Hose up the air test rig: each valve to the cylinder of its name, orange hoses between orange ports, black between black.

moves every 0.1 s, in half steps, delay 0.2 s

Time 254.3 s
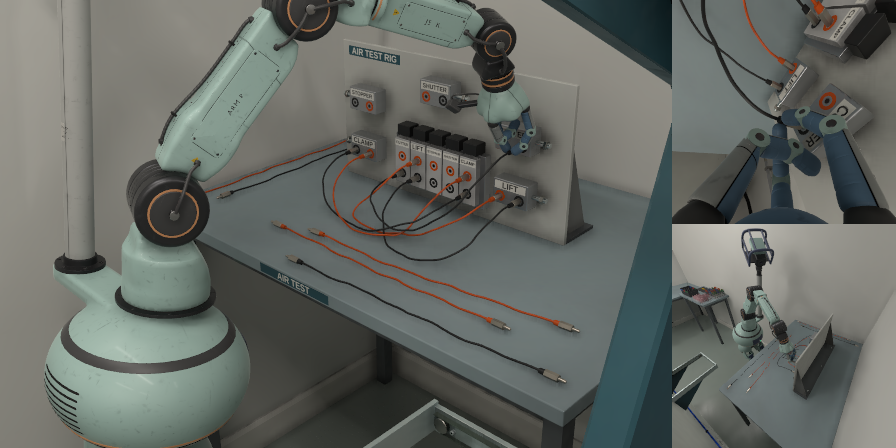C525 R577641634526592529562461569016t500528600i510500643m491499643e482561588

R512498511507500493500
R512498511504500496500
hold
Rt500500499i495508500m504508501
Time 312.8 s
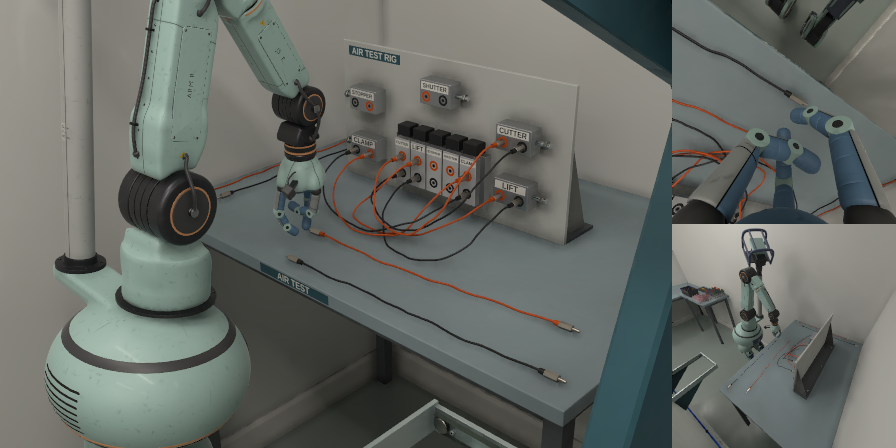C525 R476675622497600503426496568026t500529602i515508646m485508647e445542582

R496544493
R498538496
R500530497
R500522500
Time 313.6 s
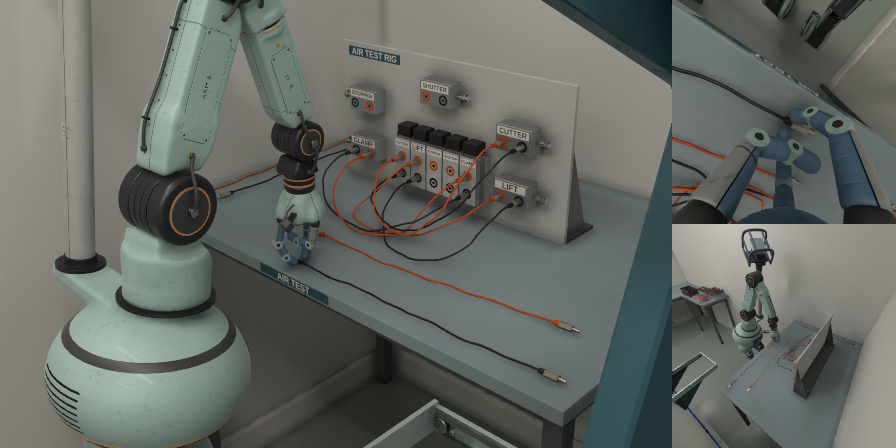C525 R475689619497600502427496569026t500529602i515508646m485508647e455547592

Ri494497500
Ri488494493m506497500
Ri488494493m512493493
Ri491495494
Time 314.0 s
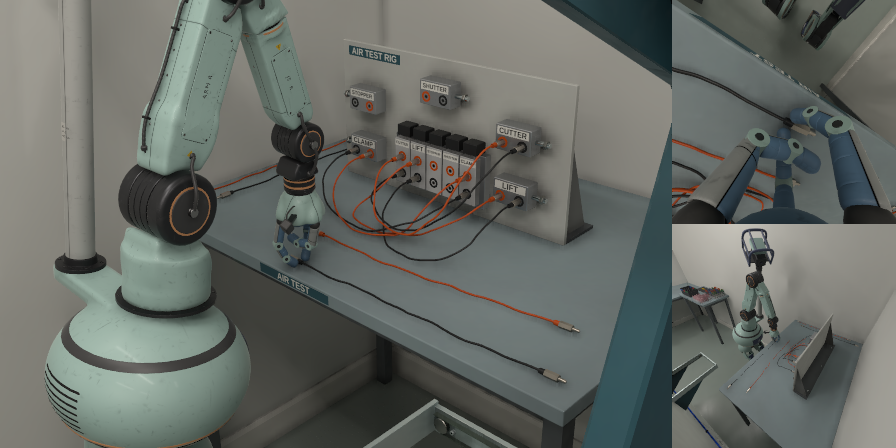C525 R475689619497600503427496569025t500529602i513507646m485508647e454547592

Ri494498497m509496494
Ri493500497m506500497
Rt500499499i492500497m504501499
Rt500499498
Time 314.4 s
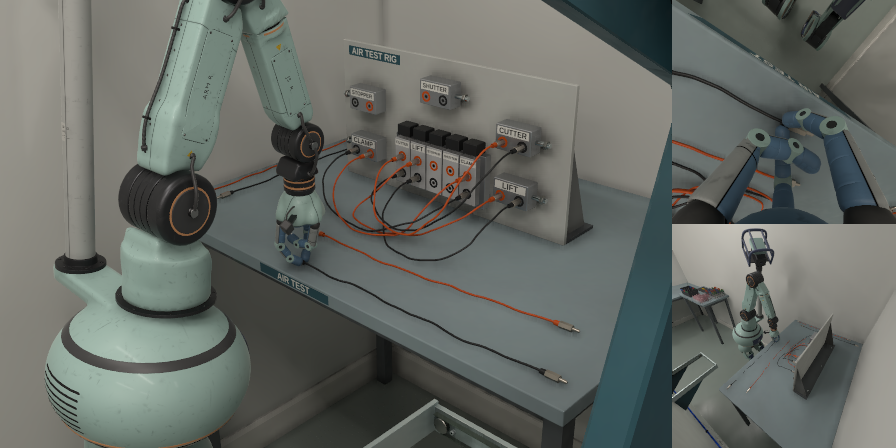C525 R475690619497600503427496568016t500529602i508502643m490504644e455547592

hold
hold
hold
hold
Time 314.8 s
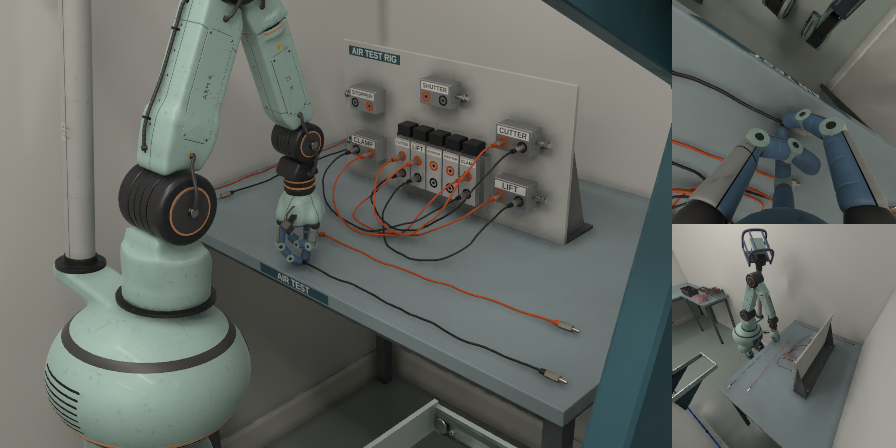C525 R475690619497600503427496568016t500528600i508502643m489505644e455547592

Rt500501501i506503499m494503499
Rt500500498
Rm494503499
Rt500499498i508505502m496503501
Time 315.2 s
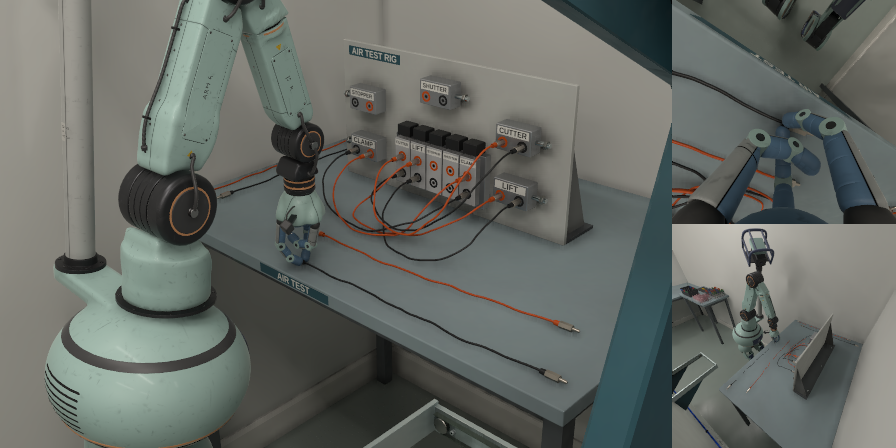C525 R475690619497600503427496568019t500528601i509503642m487506644e455547592

Ri504504504m500501502
Rt500500501i501502503m503500502
Ri499501502
Rt500500501i499500501m502500501
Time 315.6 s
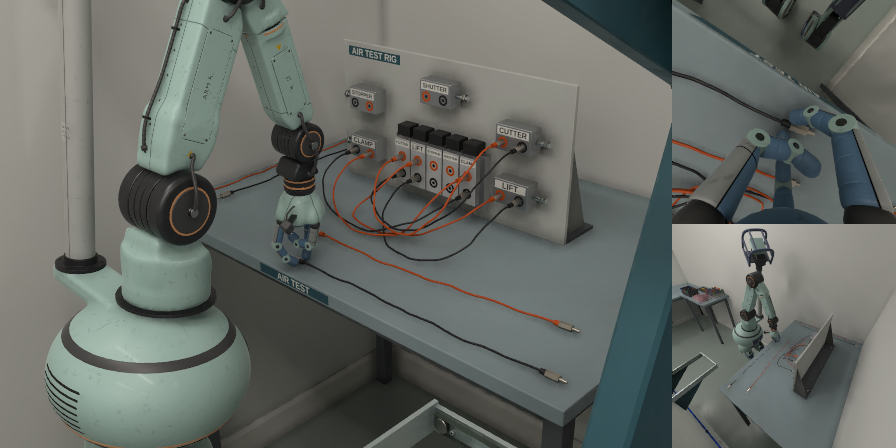C525 R475690619497600503427496568028t500527598i516508644m482509645e455547592

Rt500500502
Rt500501502i500500501
Rt500501503m500500501
Ri499500501
hold
R501500501500494500500i499501502
R506500503500488500500
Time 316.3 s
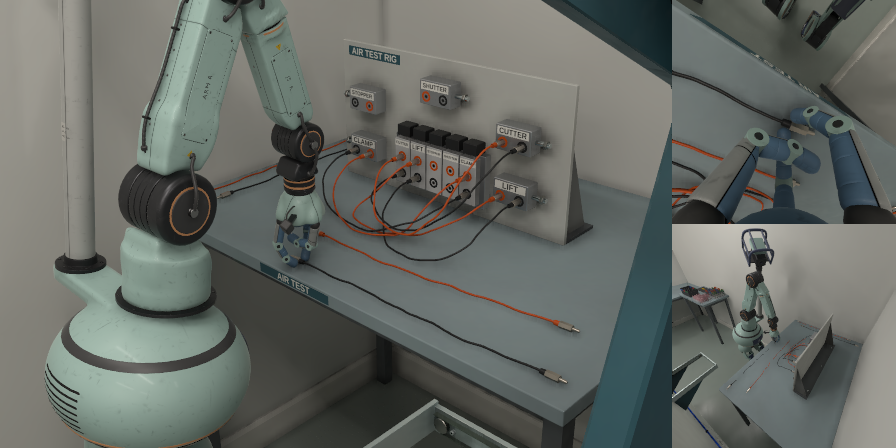C525 R475690619497600503427496568026t500529603i515508646m485508647e454547592

R506500503500490500500i499502501
Ri498501499
R501504501i498500498
Ri500500498
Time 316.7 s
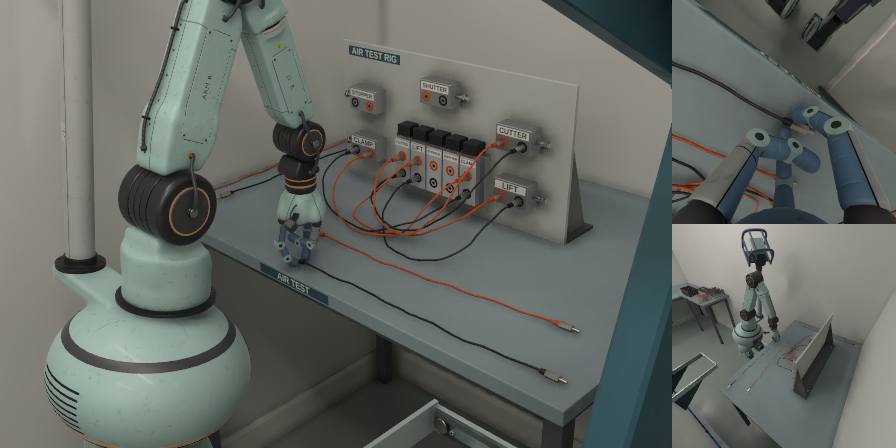C525 R475689620497600502423496564027t500529603i516510648m485508647e455547592

Ri501499498
Ri501499499
Ri500499500
Ri494496501
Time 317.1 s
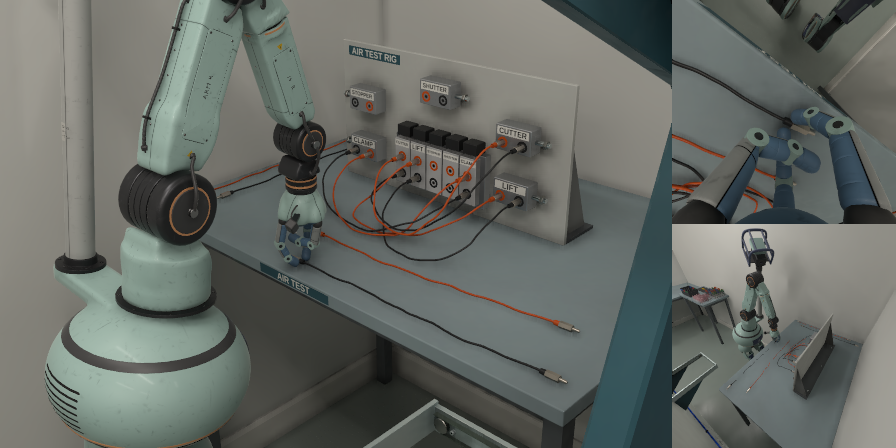C525 R476689620497600502423496564026t500529603i515509646m485508647e455547592

Ri489494495m506497500
Ri488493494m512493494
Ri488493493m512493493
Ri488494492
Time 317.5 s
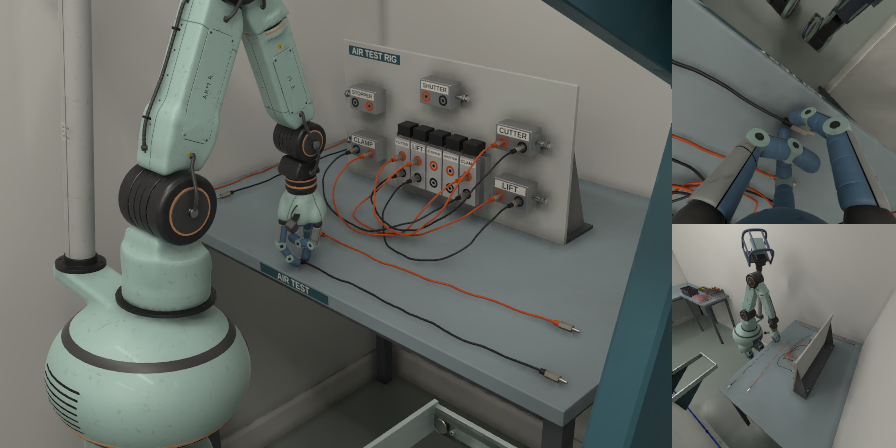C525 R476689620497600503423496564020t500529603i509505644m486508647e455547592

Ri487497492m508498495
Rt500500499i488499493m507500497
Rt500500498
Ri489500494
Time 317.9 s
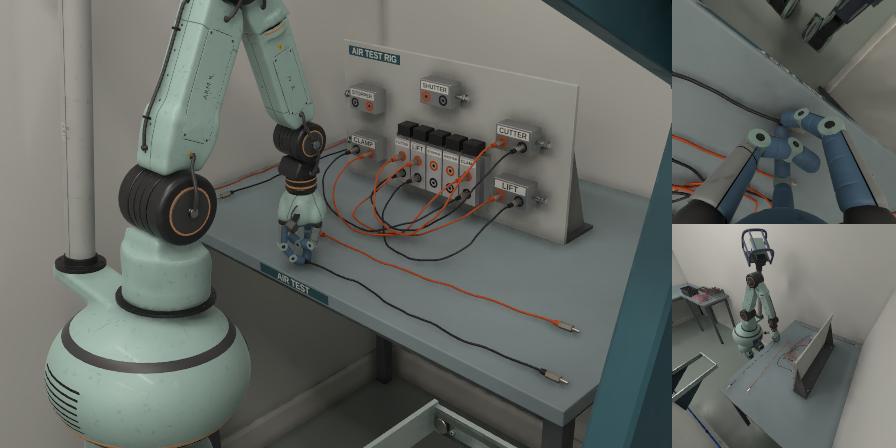C525 R476690620497600502423496564016t500528603i507500642m489503644e455547592

hold
hold
Rt500500501i506503500m494503500
Rt500499498m494503499
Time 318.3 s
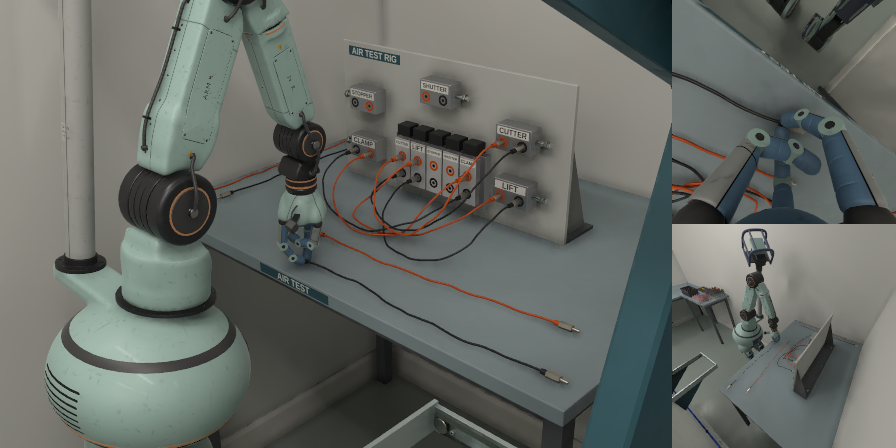C525 R476690620497600502423496564016t500528601i507501642m488504644e455547592

Rm494503499
Ri508505502m496503501
Ri505505503m500502502
Ri502504503m503501502
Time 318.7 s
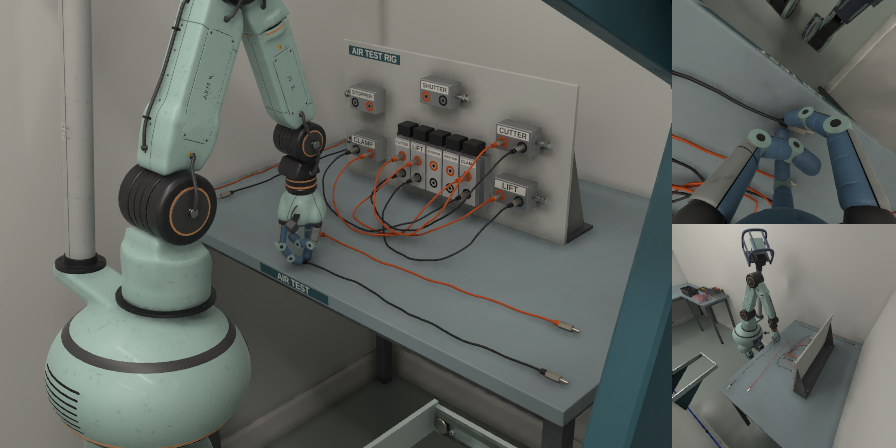C525 R476690620497600502423496564023t500528599i512503642m483506644e455547592

Rt500500501m503501502
Ri499501502
Rt500500502
Rt500501502m501500500
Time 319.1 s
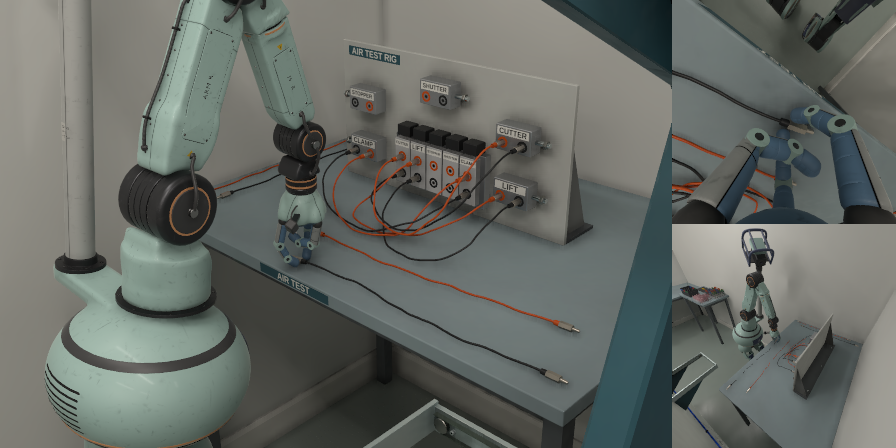C525 R476690620497600502423496564026t500528600i516508646m484509646e455547592

Rt500501502
Ri499500500m501500500
R500496500t500500501i498501500
R501472501
R502448504i499500500
R502442510i501500500
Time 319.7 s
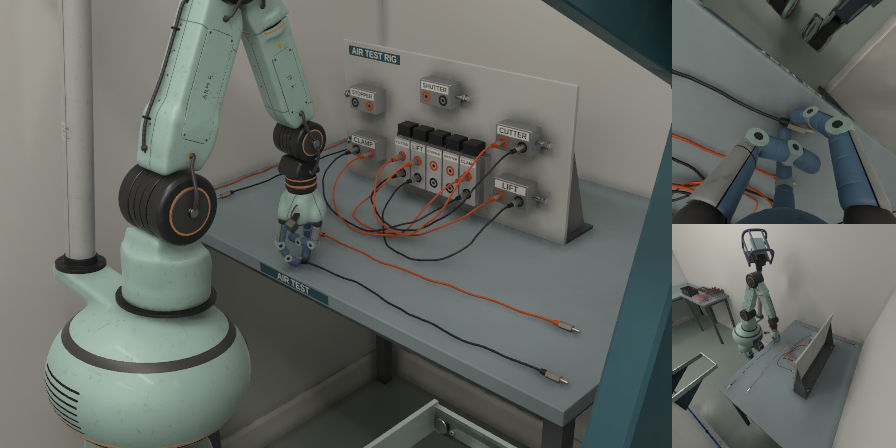C525 R476687620497600502423496564026t500528602i514509646m485509647e453546590

R502448513
R503458511i501500500
R503466508
R502482504
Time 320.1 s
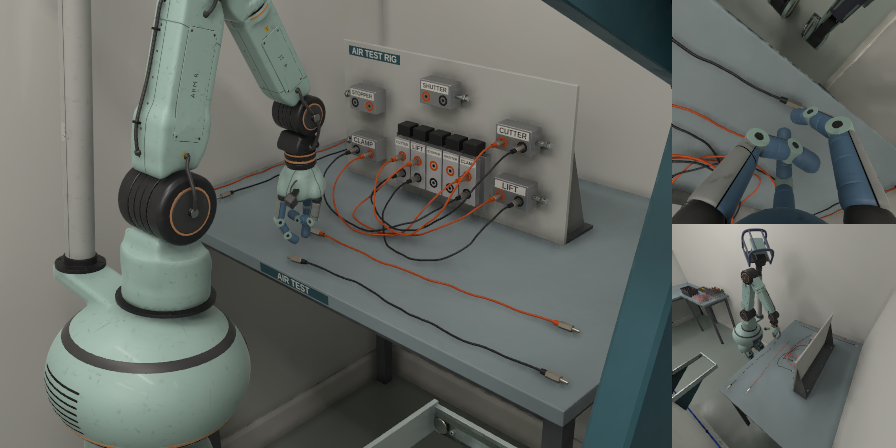C525 R476676622497600502423496564026t500528603i515509646m485509647e445542582

hold
hold
R501514496500494500500
R501530490500488500500
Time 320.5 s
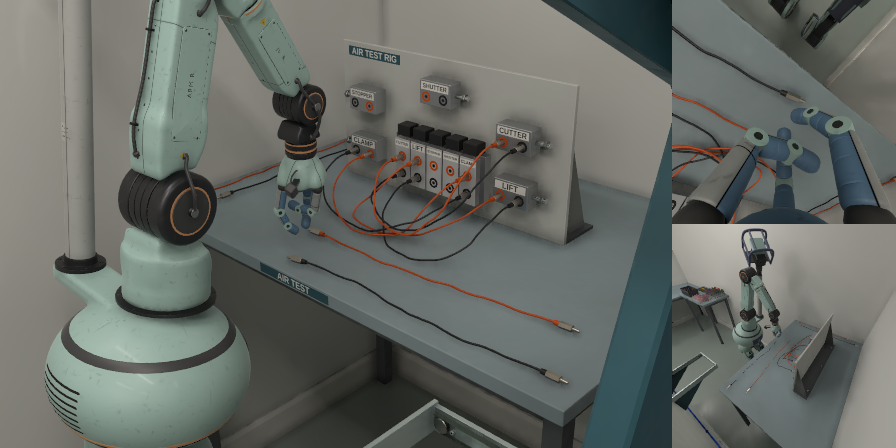C525 R476673623497600502423496564026t500528603i515509647m485509647e444542581

R501540490500486500500
R501546490500484500500
R501544493
R501538496
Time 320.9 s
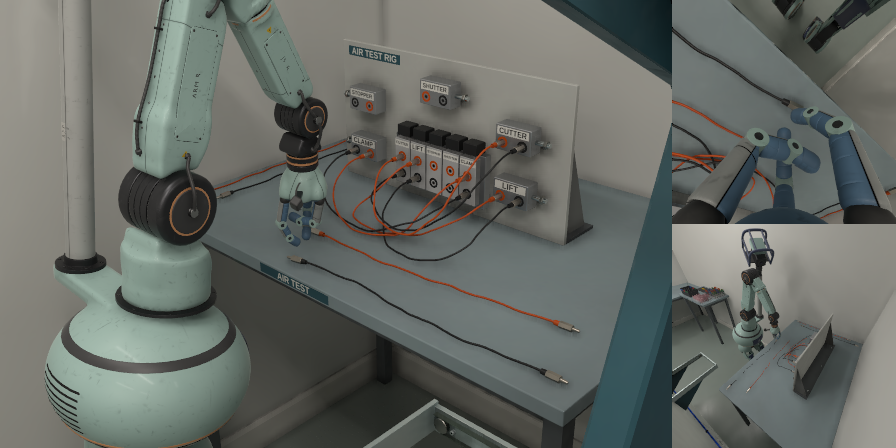C525 R477681621497600502417496555026t500528603i515509646m485509647e450544586

R500530497
R499524499
R500516500
R500508500
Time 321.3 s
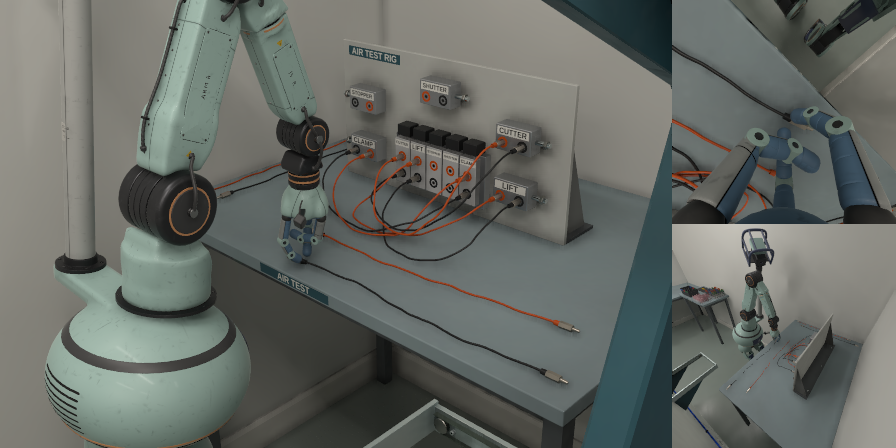C525 R477688620497600502416496555026t500528603i515509647m485509647e455547592

hold
hold
hold
hold
Ri494496500m506496500
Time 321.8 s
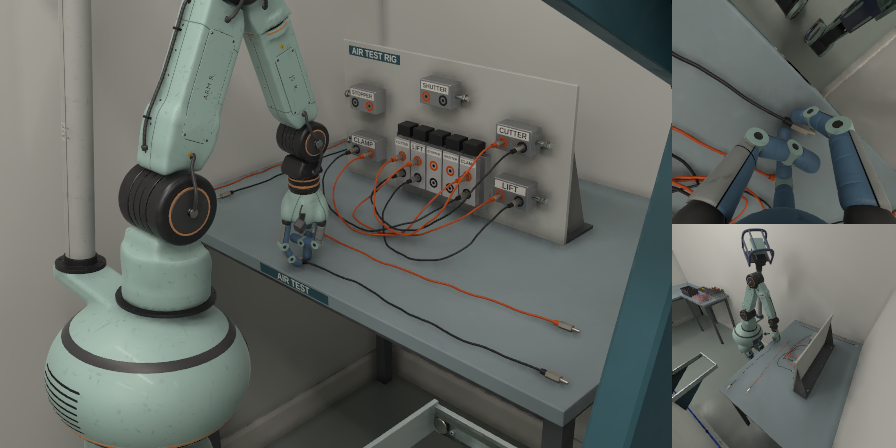C525 R477689620497600502416496555026t500528603i515509646m485509647e455548592

Ri488493494m512493494
Ri488493493m512493493
R500502500i488493493m512493493
Ri488495492m513495492
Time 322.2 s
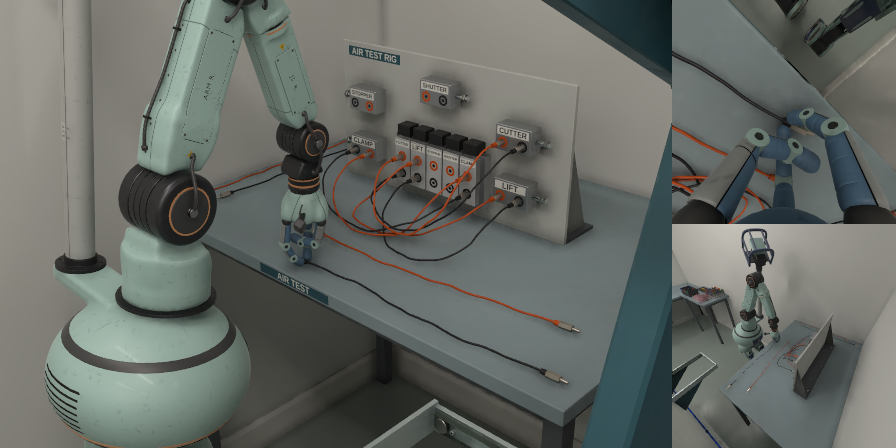C525 R477689620497600502416496555016t500528603i509504644m491503644e455548592

Ri487497492m513497492
R500500500t500500498m513499493
Rt500499497i487499493
hold
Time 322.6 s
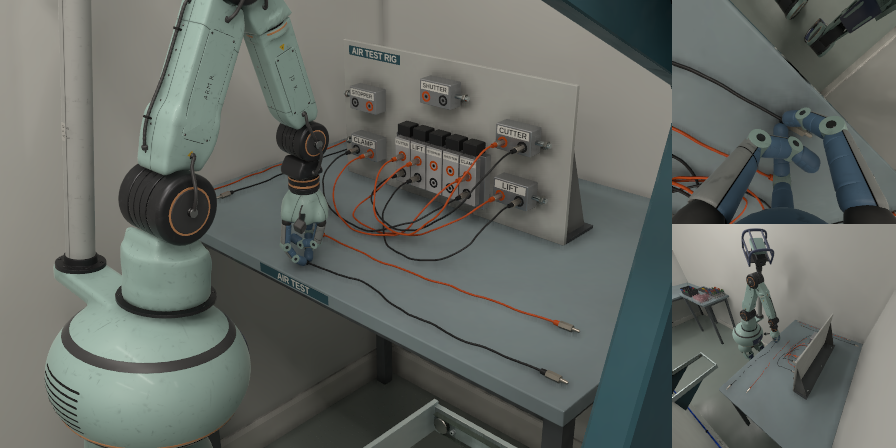C525 R477690620497600502416496555015t500528602i509501643m491501643e456548592

hold
hold
R497502500494498492500
R496502502488498483500
R496502504488500480500
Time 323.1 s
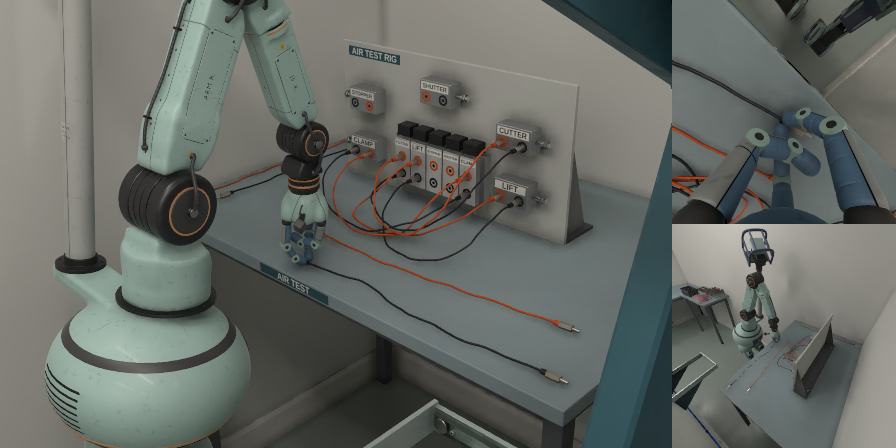C525 R477690620499600500416499554014t500527600i509502643m492501643e455548593

R496504504490502482500
R499502501494500489500
R501498501
R501490501499500499500
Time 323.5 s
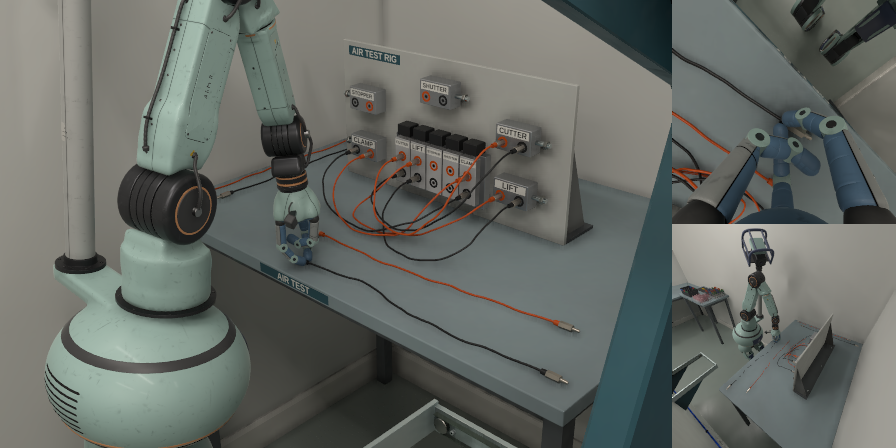C525 R476690620512599493417513554014t500527600i509501643m492500643e453548595

R500480500
R499470499
R500464500
R500462500
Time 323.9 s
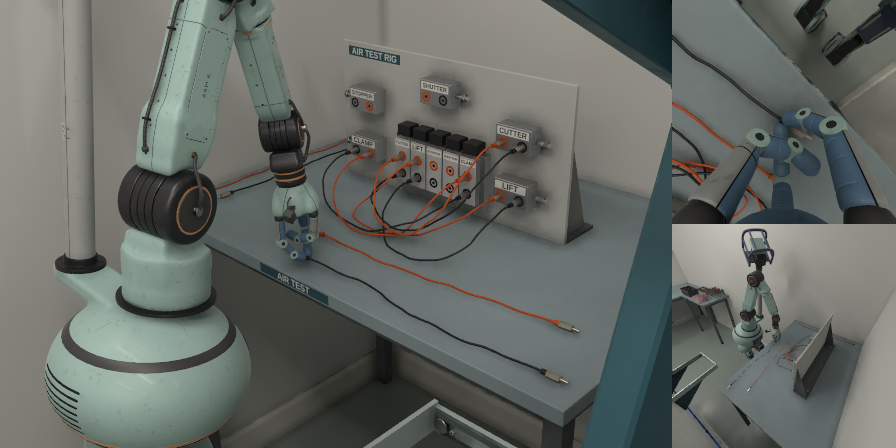C525 R476686620512599492417514554014t500527600i509502643m492500643e450546592

R500464500
R500476500
hold
hold
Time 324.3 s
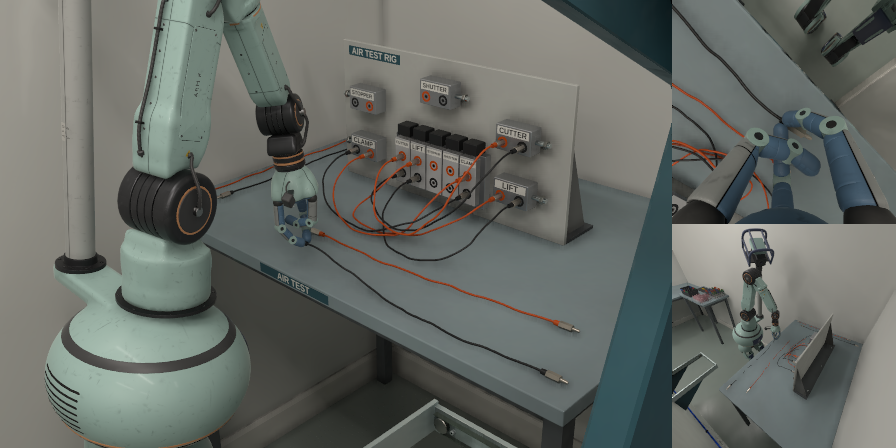C525 R476678620512599493417514553014t500527600i509502643m492500643e446543585

hold
R506478503501510501500
R513454507504522501500
R523446511506530500500
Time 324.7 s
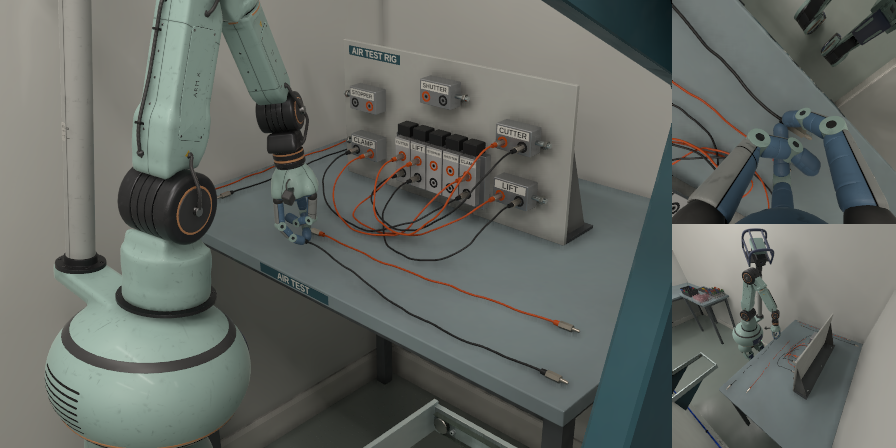C525 R477677621511599493418514556014t500527600i509502643m492500643e445542584

R533448515506532500500
R539454520506534500500
R540462522504534498500
R540470522504536498500
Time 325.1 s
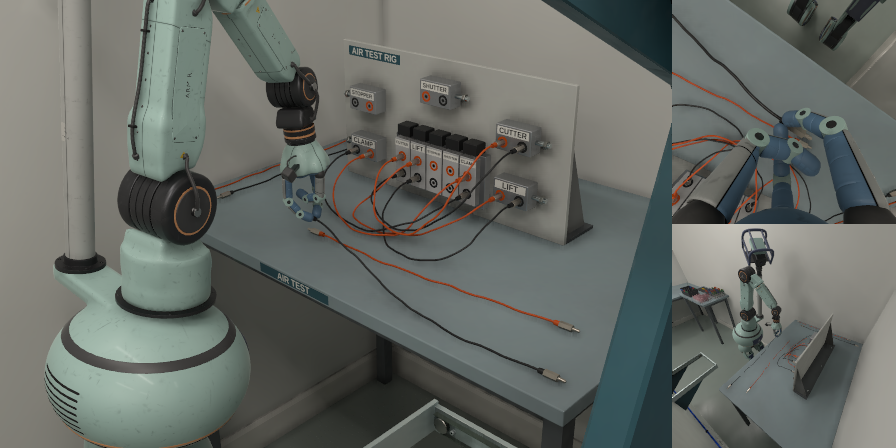C525 R483665624510599495434511575014t500527600i509502643m492500643e442541579

R540474522506536497500
R540478522506534497500
R539482523506534497500
R539486523506534497500
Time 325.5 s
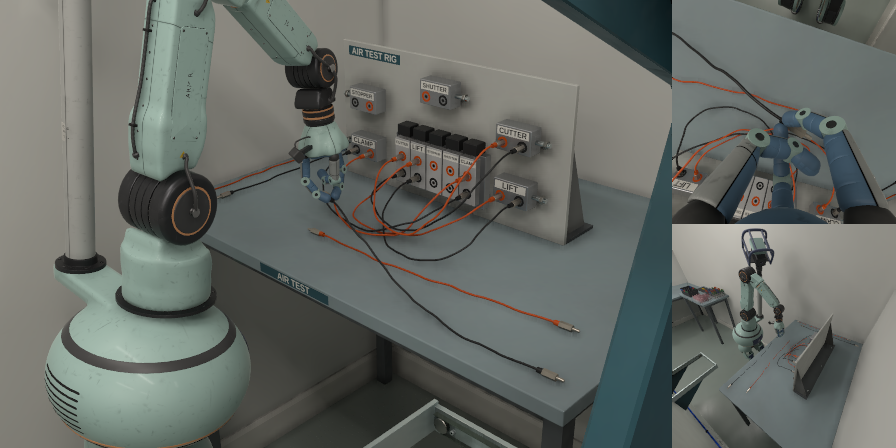C525 R492659629510599496457508590014t500527600i509502643m492500643e444541580

R539488523506534497500
R539492523506534497500
R537494525504534496500
R539496526504534496500
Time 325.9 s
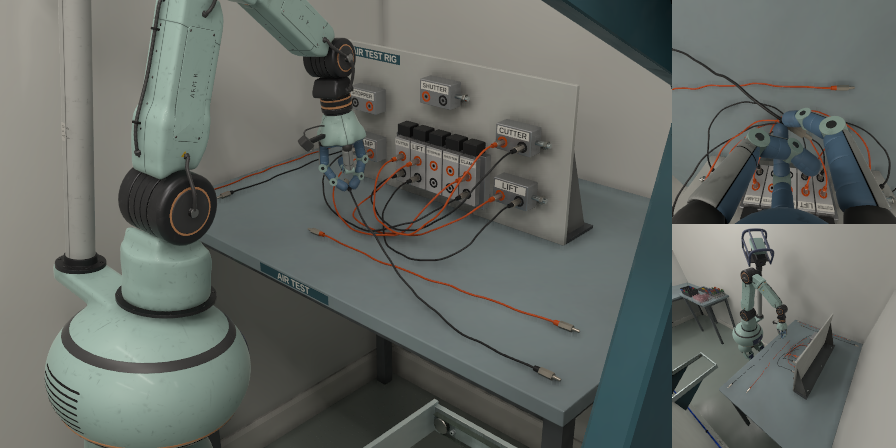C525 R501656634511599497482505598014t500527600i509502643m492500643e447543584

R542498526506536494500
R540500525504536493500
R539504526503534494500
R539506529503534494500
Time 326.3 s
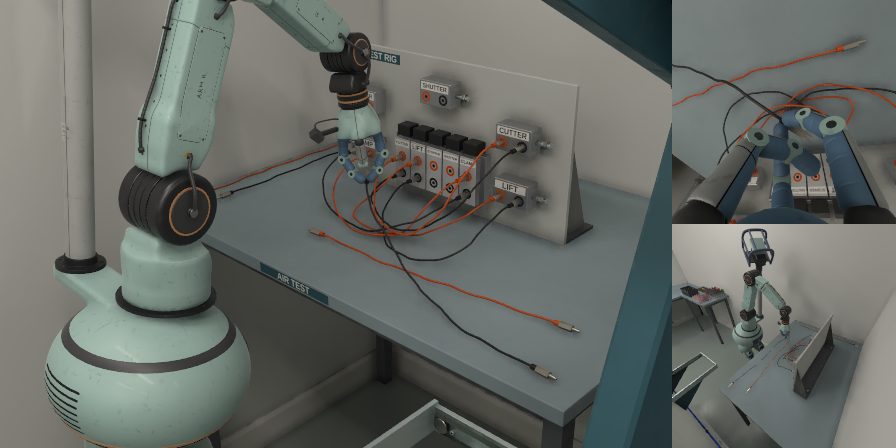C525 R510656640514599496510502600014t500527600i509502643m492500643e452546589

R542510529503534494500
R542512529504534493500
R543516530504536493500
R546520533503534494500
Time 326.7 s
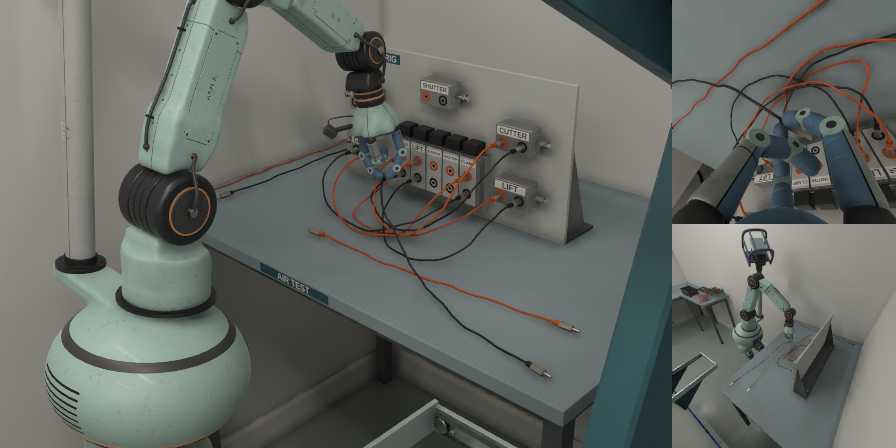C525 R519658646516598494535499594014t500527600i509502643m492500643e459550596

R547526534501532493500
R549534536501534493500
R549538538501532493500
R549542536501520496500
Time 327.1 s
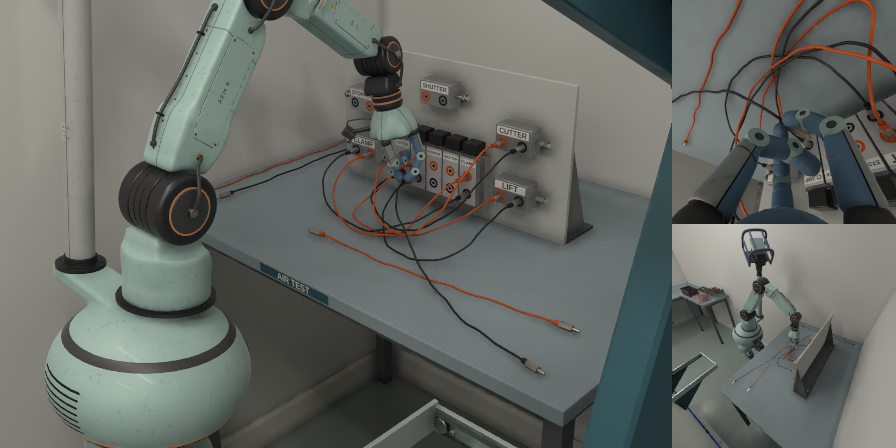C525 R529663654519598491559496581014t500527600i509502643m492500643e467558605

R543542530
R536538523
R526532519
R517524514
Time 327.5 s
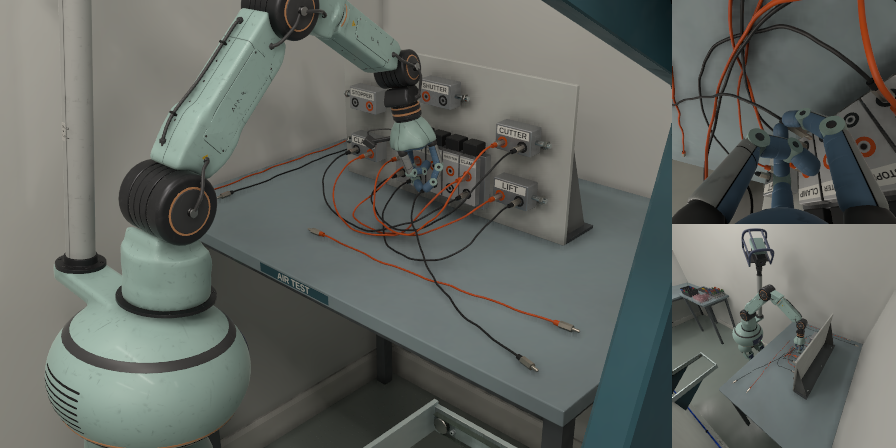C525 R539672661519597489566495575014t500527600i509502643m492500643e475568613

R513518510
R509508505
hold
R499500499
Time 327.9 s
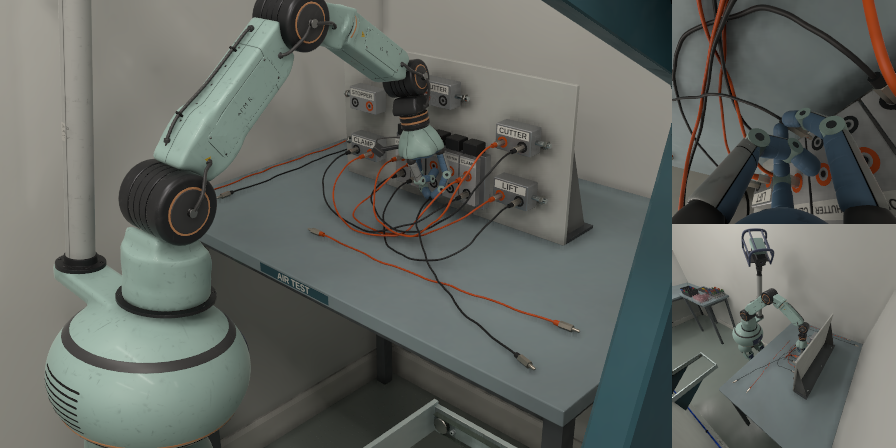C525 R542676663520597489565495575014t500527600i509502643m492500643e478572615

hold
R500500500
R501500501t500501503
R504502507503502497500t500501502
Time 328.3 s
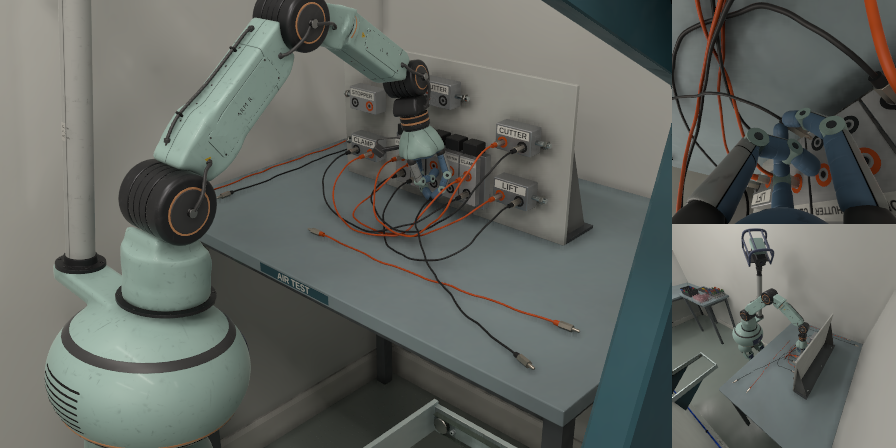C525 R542676663520597489565495576014t500527600i509502643m492500643e478572615

R509502511506502494500t500500499
R509502508
R509504503
R508504500
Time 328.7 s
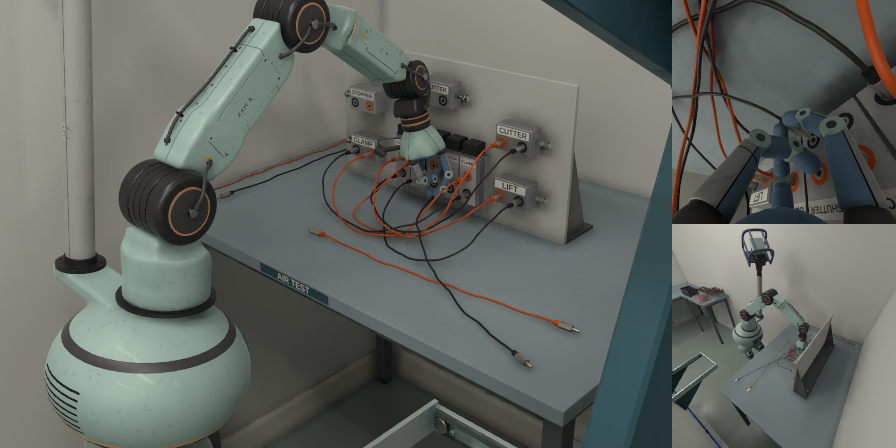C525 R544677665522597492566491575014t500528600i509502643m492500643e478573615

R508504500
R508504500
R509504503
R507504504
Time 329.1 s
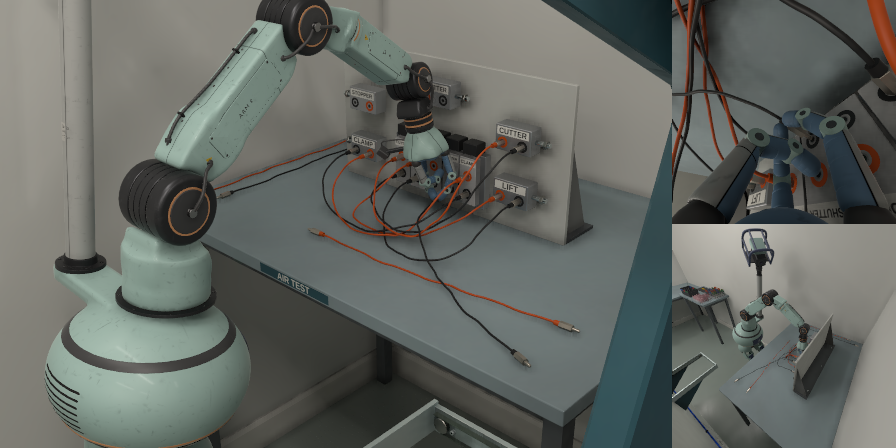C525 R545678665522597492566491575014t500527599i509502643m492500643e479574616

R506502503
R504498504501500499500
R503496506503498497500
R503494506507498496500
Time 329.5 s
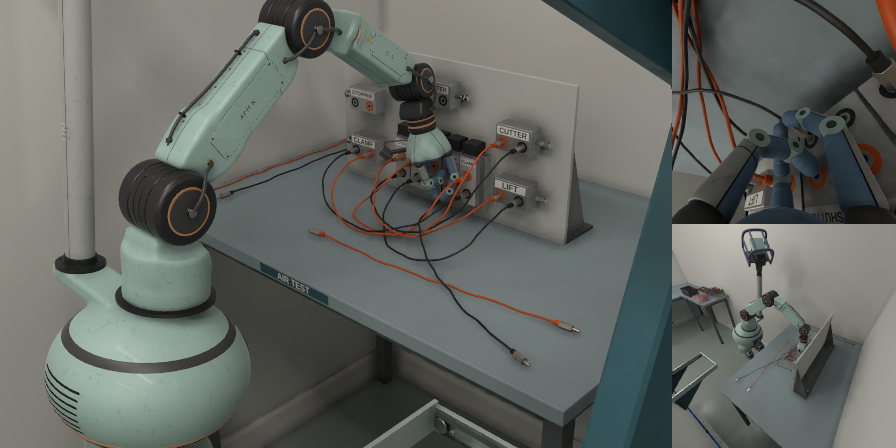C525 R546678666522597492566491575014t500527600i509501643m492500643e480575616

R503492506510498493500
R502490504510498490500
R500490506510496490500
R500490506511496491500
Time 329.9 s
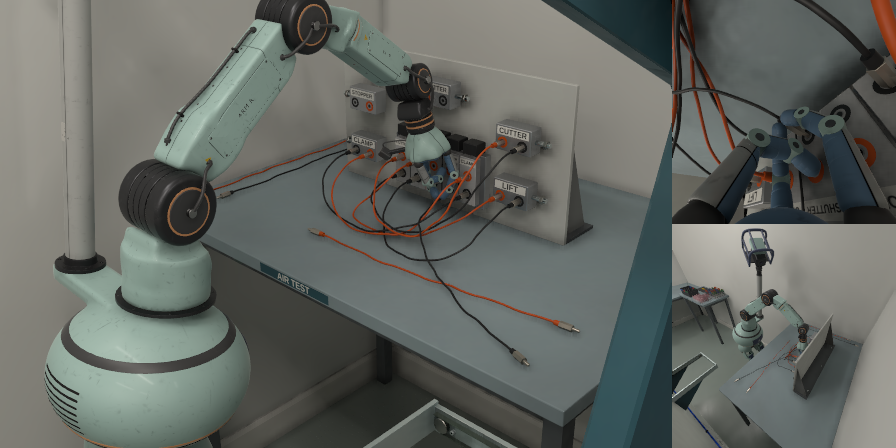C525 R547677666527596497564484575014t500527599i509499642m492498642e478572614

R502490504510498493500
R502492504
R502496504503500497500
hold
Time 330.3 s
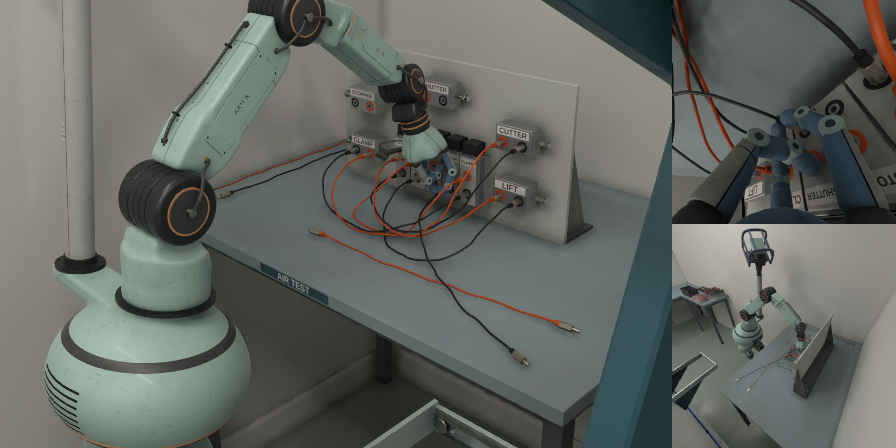C525 R546676666531595503562477575015t500527599i509498642m491498642e476569612

hold
R504500504511496488500
R506500506522492480500
R507496507521494481500
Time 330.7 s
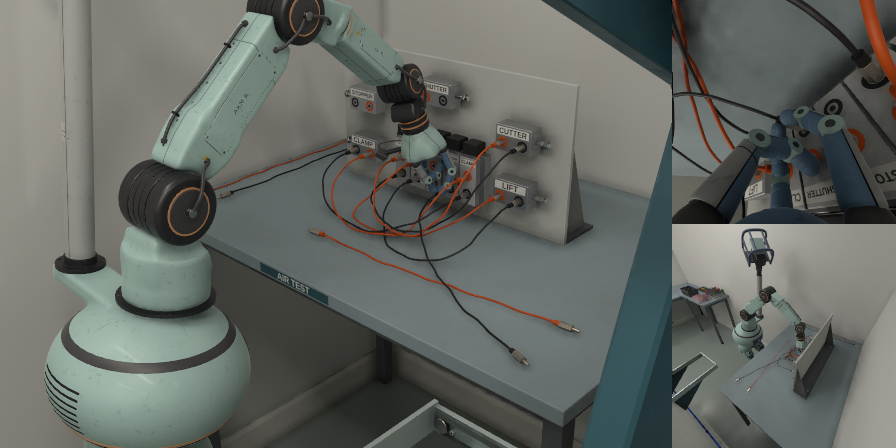C525 R546676667535594507560472575015t500527599i510497642m491497642e475567611

R507496510514496488500
R509498511508496494500
R510496512506498494500
Rt500501502
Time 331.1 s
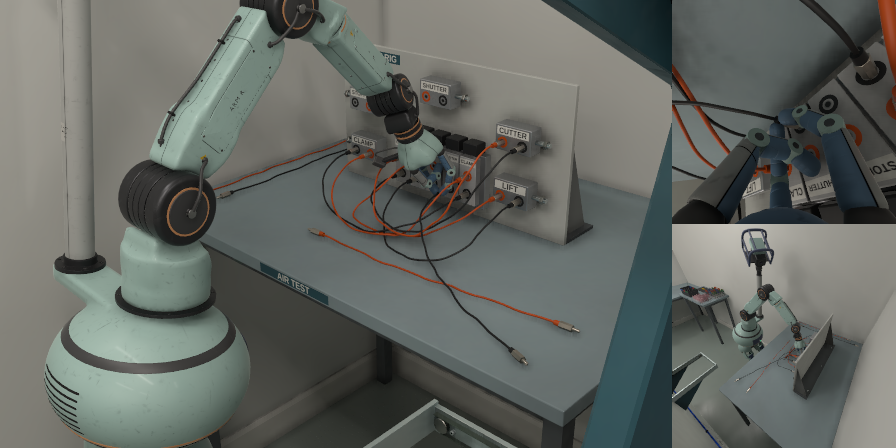C525 R547676667543589518555459573016t500527599i510495641m491494641e474565609

Rt500501503
Ri487507496
Rt500500499
R506496508i490506497
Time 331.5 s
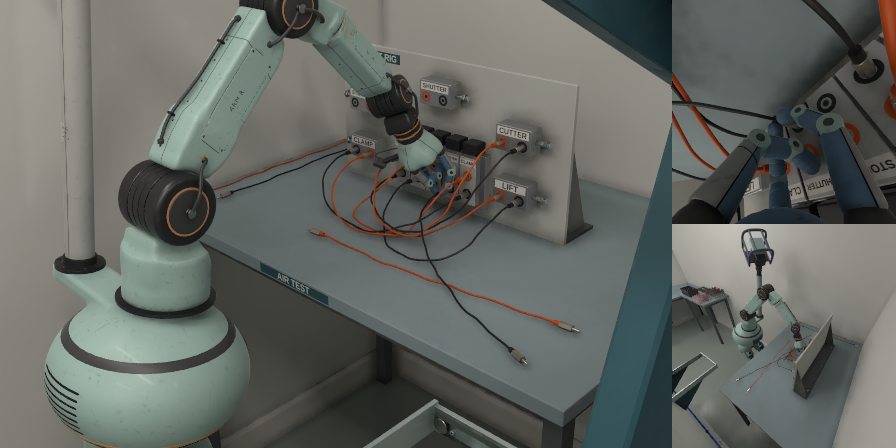C525 R548675668544588518554458573018t500528602i510494641m491493641e474565609

R500498503500500500500m511506497
R494500497499500501500
R491500492497500503500
R490500490497500503500
R491500492
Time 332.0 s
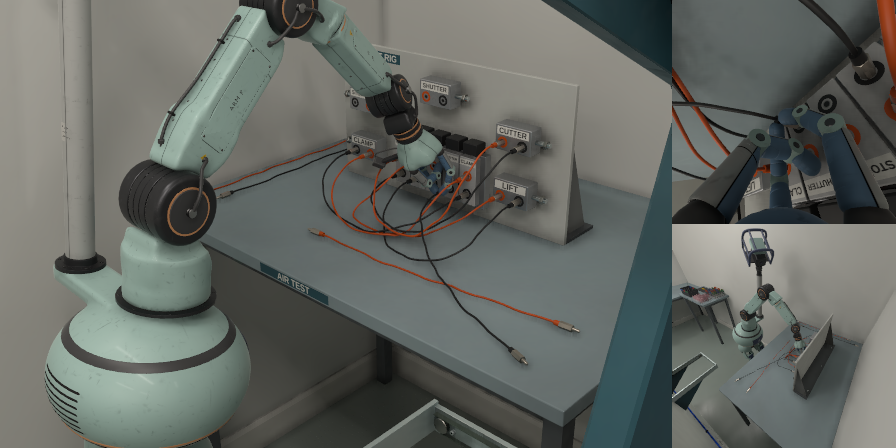C525 R547676667543589517555460573016t500528600i510498642m492497642e473564609

R496500496499502501500
Rt500500502i490499495m511499494
Ri489500495m511500495
Rt500500499i507504499m493504499
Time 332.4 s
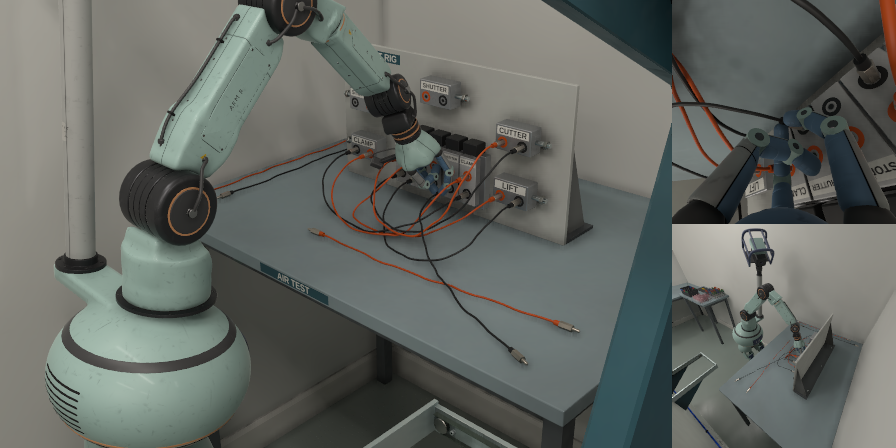C525 R546676666542590515556462574015t500528600i510502643m491501644e473564609

hold
Ri508503499m492503499
Ri507504501m492505501
Ri502503503m497503503
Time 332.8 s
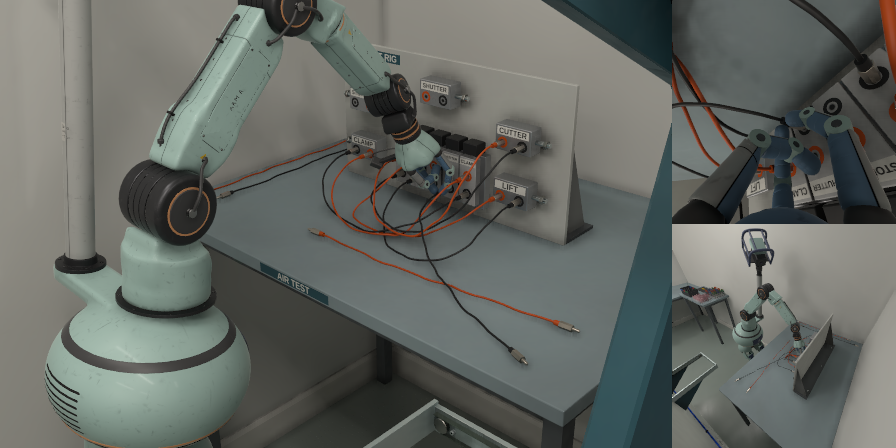C525 R545676666541590515556462573022t500528600i514505642m487504642e473564609

Rt500500501i498501503m501503503
Rt500500502i496500503
Rt500500502i497500502m503500501
Rt500500502
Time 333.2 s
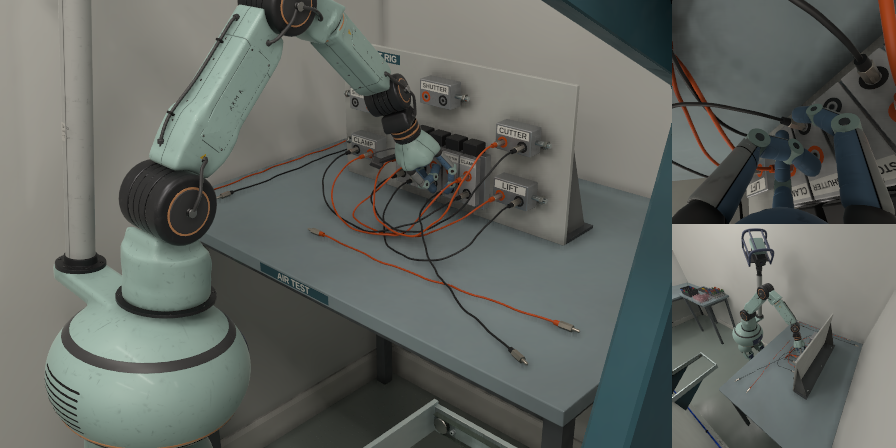C525 R545676666541590515556462573028t500528600i517508645m483508645e473564609

Rm501500501
hold
hold
R497504494501502499500
R493508490504504496500
